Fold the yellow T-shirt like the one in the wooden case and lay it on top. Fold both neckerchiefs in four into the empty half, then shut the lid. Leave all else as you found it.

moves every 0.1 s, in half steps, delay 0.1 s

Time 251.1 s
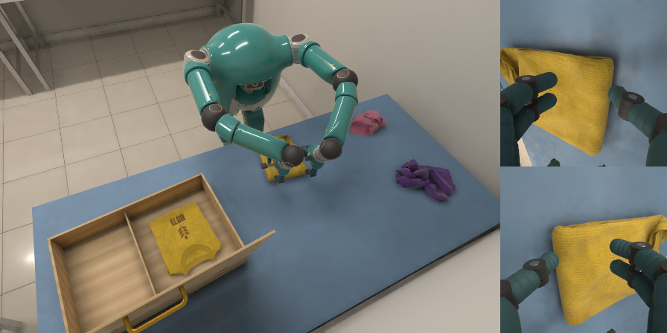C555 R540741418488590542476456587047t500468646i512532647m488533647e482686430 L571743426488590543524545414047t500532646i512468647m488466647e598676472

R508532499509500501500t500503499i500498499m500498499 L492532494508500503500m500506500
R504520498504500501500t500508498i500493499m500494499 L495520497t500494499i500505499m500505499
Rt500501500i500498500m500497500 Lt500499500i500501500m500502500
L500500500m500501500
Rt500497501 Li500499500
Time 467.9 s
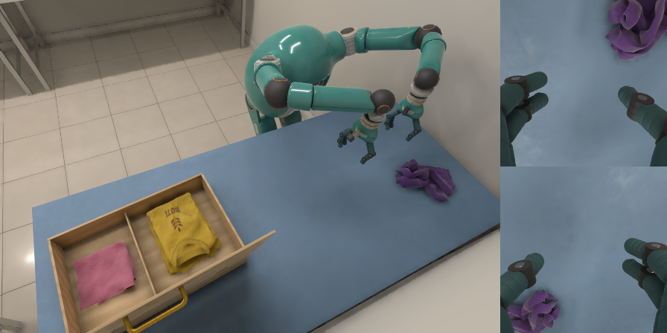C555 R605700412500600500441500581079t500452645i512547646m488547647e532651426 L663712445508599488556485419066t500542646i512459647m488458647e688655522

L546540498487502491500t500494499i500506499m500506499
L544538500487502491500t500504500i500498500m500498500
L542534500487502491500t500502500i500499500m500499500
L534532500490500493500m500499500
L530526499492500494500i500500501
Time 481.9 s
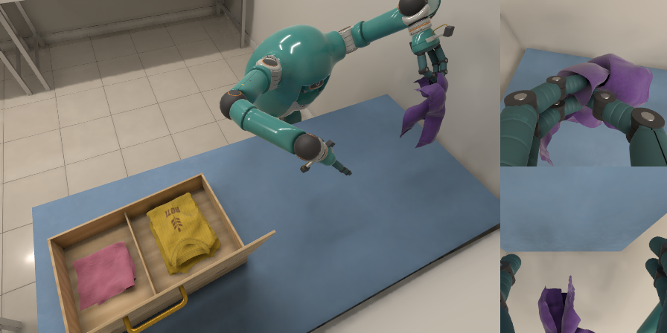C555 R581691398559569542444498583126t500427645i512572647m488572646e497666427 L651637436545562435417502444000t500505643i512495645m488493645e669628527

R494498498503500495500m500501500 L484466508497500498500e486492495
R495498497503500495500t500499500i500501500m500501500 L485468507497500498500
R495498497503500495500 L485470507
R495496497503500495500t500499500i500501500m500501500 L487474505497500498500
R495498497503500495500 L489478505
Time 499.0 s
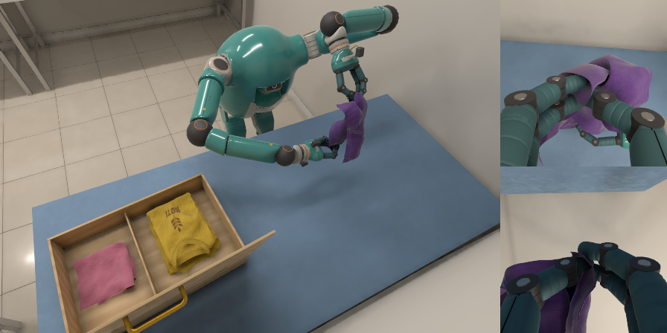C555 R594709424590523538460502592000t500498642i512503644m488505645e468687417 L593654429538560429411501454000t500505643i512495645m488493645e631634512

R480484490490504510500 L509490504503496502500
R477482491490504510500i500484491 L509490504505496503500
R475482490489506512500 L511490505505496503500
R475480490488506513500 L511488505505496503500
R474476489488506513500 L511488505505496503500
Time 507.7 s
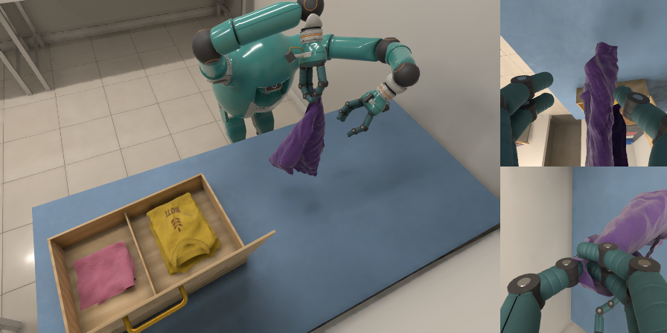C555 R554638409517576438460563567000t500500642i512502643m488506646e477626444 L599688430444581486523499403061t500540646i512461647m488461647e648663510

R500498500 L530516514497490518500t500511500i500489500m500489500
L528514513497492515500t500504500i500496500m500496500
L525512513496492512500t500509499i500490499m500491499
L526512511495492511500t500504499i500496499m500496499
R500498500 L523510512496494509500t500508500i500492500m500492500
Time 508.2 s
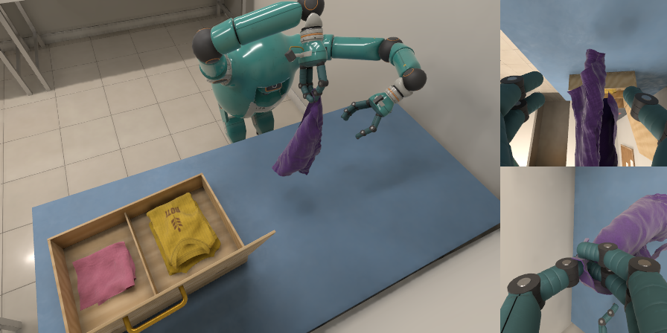C555 R554638409516576437460564566000t500500642i512502643m488506646e478626444 L606692434434572478532500405083t500551646i512450647m488451647e655668520

L522510511496494509500t500502500i500498500m500497500
L520510510496494509500t500506500i500494500m500493500
L520508510497494510500t500502500i500498500m500498500
R500498500 L519508508499496509500t500506500i500494500m500494500
L519508508498496506500t500502500i500497500m500498500
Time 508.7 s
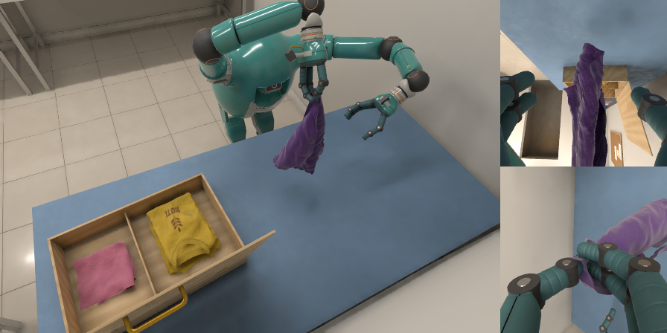C555 R554638409516576437460564566000t500500642i512502643m488506646e478626444 L612694437429565471537500407096t500557646i512444647m488444647e659671527

L515506506498496506500t500505500i500495500m500495500
L513506507498496506500t500503500m500497500
L513506507497496505500t500504500i500496500m500496500
L511506505497498505500t500503500
L509504504499498504500t500503500i500497500m500497500
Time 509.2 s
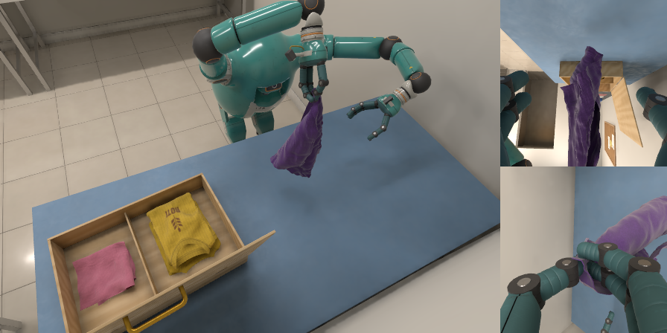C555 R554638409516576437460564566000t500500642i512502643m488506646e478626445 L616696438427560467541500409108t500563646i512438647m488438647e660673531

L508504503499498504500
hold
hold
hold
hold
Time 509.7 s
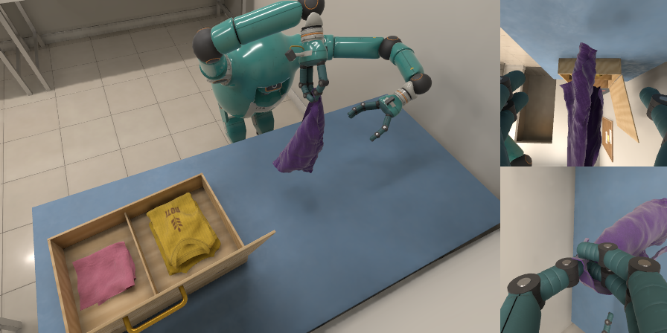C555 R554638409516576437460564566000t500500642i512502643m488506646e478626445 L617696439426558466541500409112t500566646i512436647m488436647e661674532

hold
hold
hold
hold
hold
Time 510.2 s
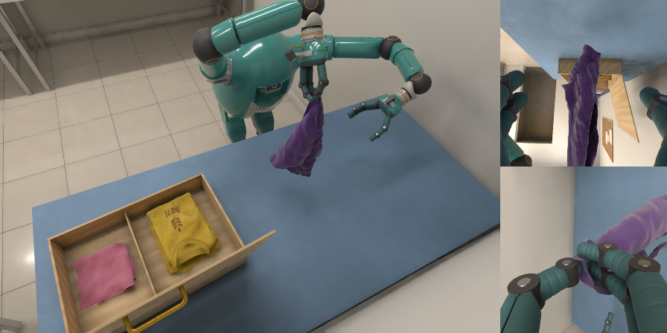C555 R554638409516576437460564566000t500500642i512502643m488506646e478626445 L617696439426558466541500409112t500566646i512436647m488436647e661674532

hold
hold
hold
hold
hold
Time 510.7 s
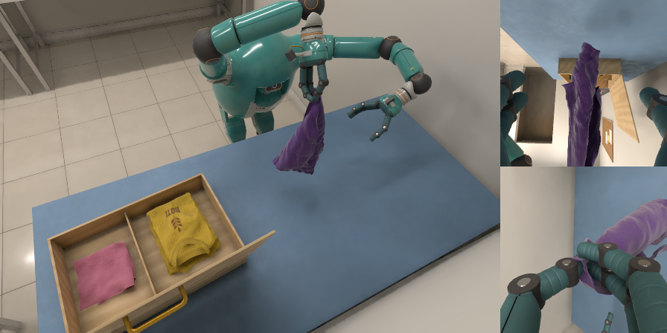C555 R554638409516576437460564566000t500500642i512502643m488506646e478626445 L617696439426558466541500409112t500566646i512436647m488436647e661674532

hold
hold
hold
hold
hold
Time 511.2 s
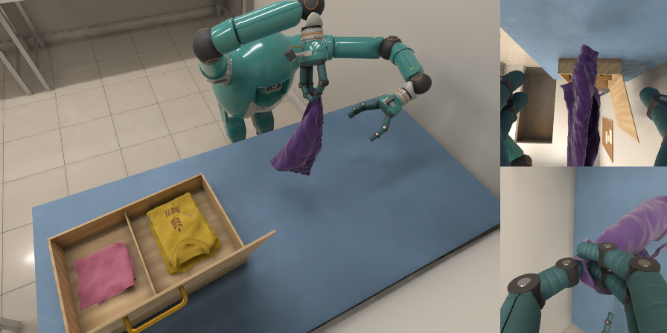C555 R554638409516576437460564566000t500500642i512502643m488506646e478626445 L617696439426558466541500409112t500566646i512436647m488436647e661674532

hold
hold
hold
hold
hold
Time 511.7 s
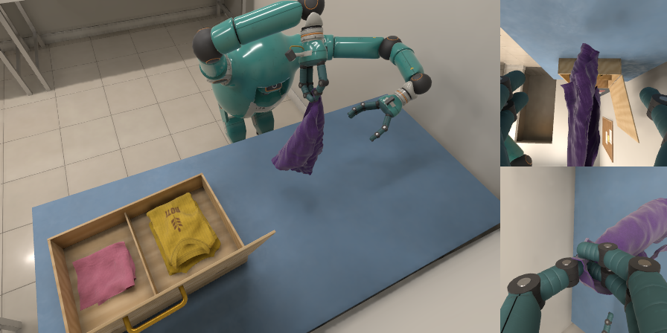C555 R554638409516576437460564566000t500500642i512502643m488506646e478626445 L617696439426558466541500409112t500566646i512436647m488436647e661674532

hold
hold
hold
hold
hold
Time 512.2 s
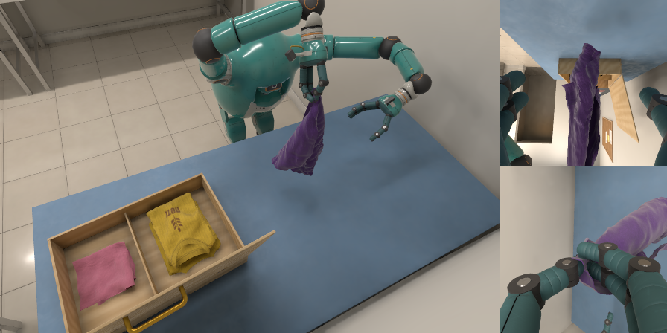C555 R554638409516576437460564566000t500500642i512502643m488506646e478626445 L617696439426558466541500409112t500566646i512436647m488436647e661674532

hold
hold
hold
hold
hold
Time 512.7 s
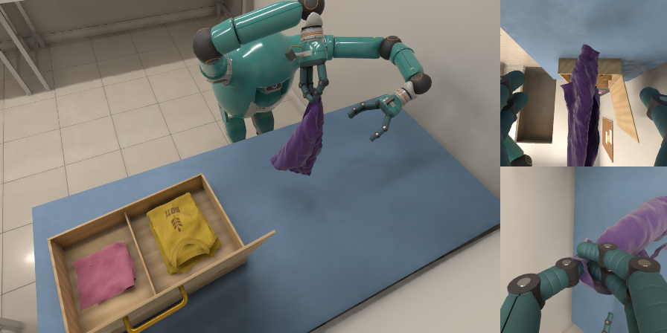C555 R554638409516576437460564566000t500500642i512502643m488506646e478626445 L617696439426558466541500409112t500566646i512436647m488436647e661674532

hold
hold
hold
hold
hold
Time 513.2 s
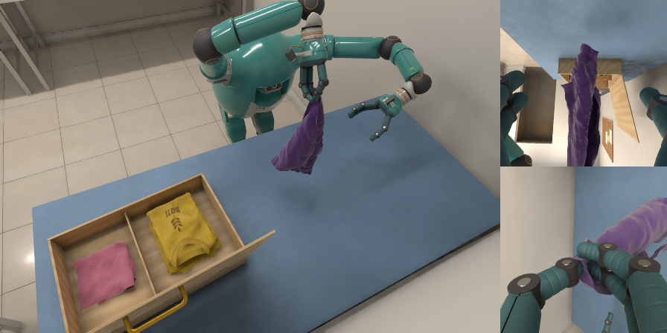C555 R554638409516576437460564566000t500500642i512502643m488506646e478626445 L617696439426558466541500409112t500566646i512436647m488436647e661674532

hold
hold
hold
hold
hold
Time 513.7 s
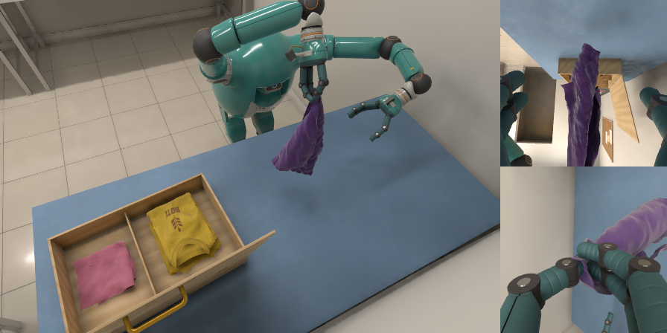C555 R554638409516576437460564566000t500500642i512502643m488506646e478626445 L617696439426558466541500409112t500566646i512436647m488436647e661674532

hold
hold
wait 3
R500498500 L497500500499498502500t500499500i500501500m500501500
R500498500500504500500 L493500500499496502500t500498500i500502500m500502500
R501500498500506500500 L487500501498494503500t500495500
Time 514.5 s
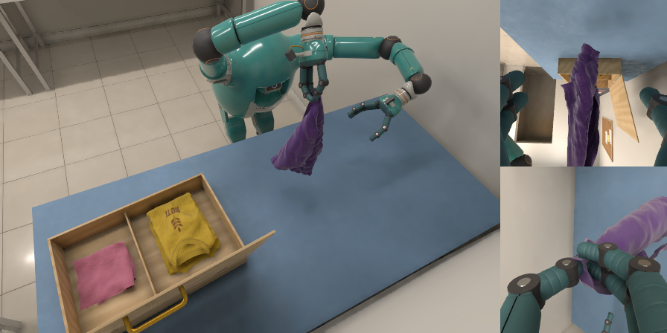C555 R554637409516576437460564566000t500500642i512502643m488506646e478626445 L616696439426557465542500409111t500565646i512436647m488436647e661674533

R501500496499508502500 L486500500498494503500t500498500m500502500
R501500496499510502500 L484500501497492505500t500497501i500502501m500503501
R502500497500512500500 L480502500497490505500t500491501i500508501m500508501
R502500497500512500500 L477502501497490505500t500499500i500501500m500501500
R502498494500514500500 L476500500495490507500t500492501i500506501m500507501
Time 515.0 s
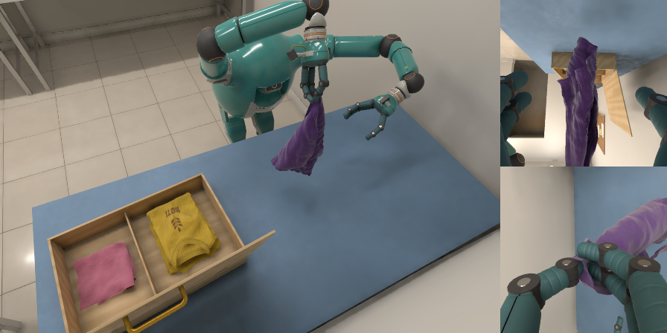C555 R555638408510576435466564569000t500500642i512502643m488506646e482625446 L611697439427554458549499413098t500558647i512442648m488442647e662674537

R502498494500516500500 L473500500494488505500t500502499i500499499m500500499
R502500494500516500500 L470502501494486508500t500497500i500502500m500503500
R502500494498516499500 L469502502494486508500t500487500i500511500m500511500
R502500494497518500500 L467502501494486508500t500498499i500502499m500502499
R503500492499518502500 L466500500494484508500i500501499m500500499
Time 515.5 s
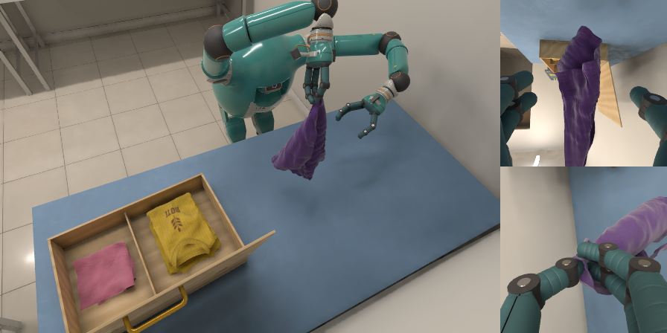C555 R555637407501576435477564573000t500500642i512502643m488505646e487624447 L604697439429547447559498419084t500550647i512448648m488449647e662674543

R504500491500518500500 L463502500494484508500t500501499i500500499m500501499
R503500492500520500500 L463502500493484510500t500501500m500501500
R503500492500520500500 L463502500493484510500t500495500i500504500m500506500
R503500492500520500500 L463502500493484507500t500485500i500512500m500513500
R501498491500520500500 L464502499493484507500t500496500i500505500m500504500
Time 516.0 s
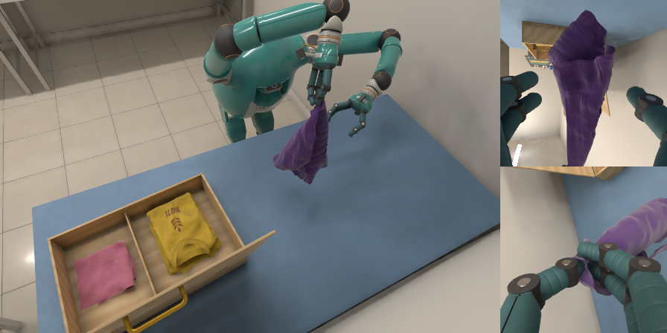C555 R556638404488576436491564577000t500500642i512502643m488505646e495624449 L594697438435537434571499430082t500550646i512450647m488452647e662672545

R502498494499518502500 L469502495494486508500
R502500494497514500500 L474504491495488507500t500502500i500502500m500501500
R502500494498512499500 L475504490495490504500t500502500m500502500
R501500496500510500500 L473502490497494505500t500499500m500502500
R501500496500508500500 L477504491498496503500t500500499m500501500
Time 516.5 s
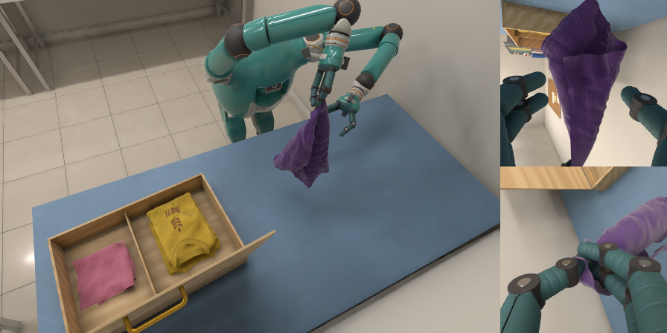C555 R556637403479575438502564577000t500500641i512503643m488505646e502625451 L586697436441530425578500438072t500546646i512457647m488457647e658660541

R502500497500506500500 L493504490497494500500t500493500i500506500m500506500e461420475
R500500497500506500500 L499502492497492500500t500499500i500501500m500501500e465436480
R500500497500506500500 L495502489497492500500t500499500m500499500
R502500497500508500500 L489504485497492500500t500499500i500501500m500501500
R503500495500512500500e526500516 L481506479496490502500t500494500i500505500m500505500e470468456
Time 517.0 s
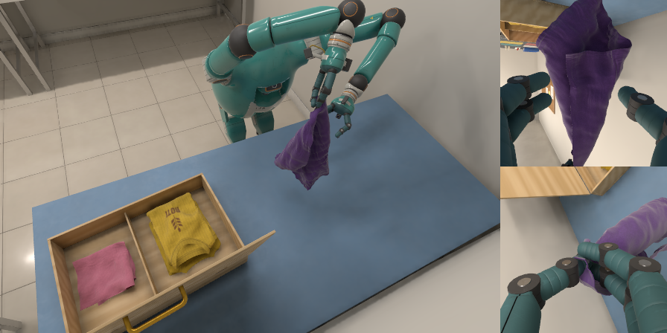C555 R556637402476576439507564577000t500500641i512503643m488505646e505626452 L583698434445526421582499443067t500544646i512459647m488459647e649644534

R502500494500516500500 L476508475495486504500t500495500i500504500m500504500e468476448
R502498494500516500500e530500519 L474508474495486504500t500497500e471484447
R502500494500514500500 L476506475495488504500t500489499i500509499m500509499e475492453
R502500494499512502500e527504517 L478506479495490504500t500498500i500502500m500502500e477498457
R501500496499510502500 L481506482495490504500t500490498i500508499m500508499e481500462
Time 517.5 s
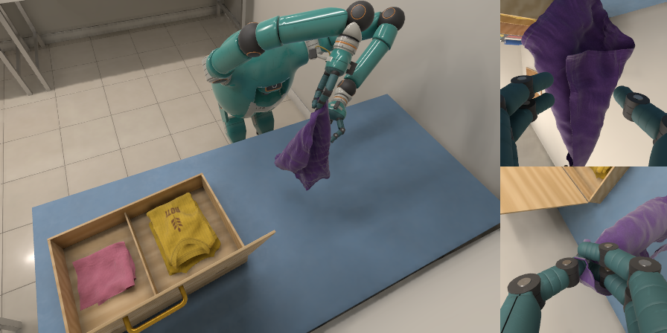C555 R556638400468576444517563576000t500500641i512503643m488505646e513627456 L577700427453521414588500452051t500534645i512466646m488466646e642641521

R501496498498510499500 L483504486496490502500t500501500i500501500m500500501e484502467
R500500497500508500500e521506512 L487504488496492502500t500499500i500501500m500501500e490506473
R500498497500506500500e518502513 L490502490t500502501e494506481
R501498498500504500500e513504507 L493504493499496502500e498508486
Re506502502 Le499504494
